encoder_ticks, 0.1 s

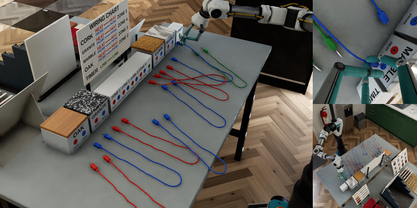R joints 59 61 -52 89 61 -73 30, 716 -502 44, 45 -5 -89, 89 -10 45, 25, tips 0 37 173, 6 6 199, -8 6 199. Torso joints 331. Base. Camera 284 1056 936, 27 -73 -62, -94 -35 0
2719,2742,1456,3064,2741,1216,2385,25,0,37,173,6,6,199,-8,6,199,331,0,0,2048

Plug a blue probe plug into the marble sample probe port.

2717,2742,1455,3064,2736,1221,2386,24,0,37,172,-8,5,194,7,5,194,331,0,0,2048
